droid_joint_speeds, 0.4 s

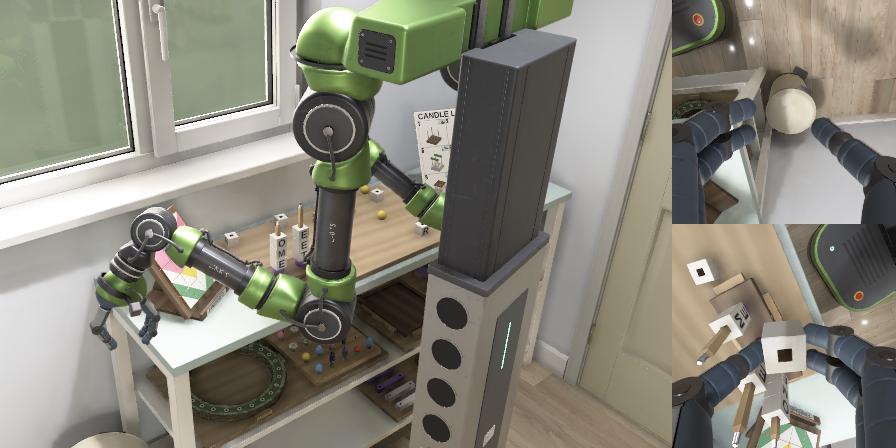R joints -16 -14 134 -28 -91 -140, 392 -185 210, 0 1 -100, -84 54 1, 26, tips 0 -21 145, 12 22 146, -12 22 147. L joints 31 -5 124 -23 -85 -148, 386 451 200, 0 0 -100, 39 92 0, 43, tips 0 31 145, 12 -30 146, -12 -30 146. Torso joints 686. Base. Camera -581 1053 1075, 54 -68 -49, -78 -63 3

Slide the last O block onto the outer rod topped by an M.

[0.39, 0.35, -0.14, 0.58, 0.06, -0.83, 0.91, 0.000, -0.005, 0.002, 0.000, 0.005, 0.002, 0.000, 0.005, 0.000, 0.00, 0.00, 0.01, 0.00, 0.00, 0.00, 0.66, 0.000, 0.000, 0.000, 0.000, 0.000, 0.000, 0.000, 0.000, 0.000, 0.000, 0.000, 0.000, 0.000]
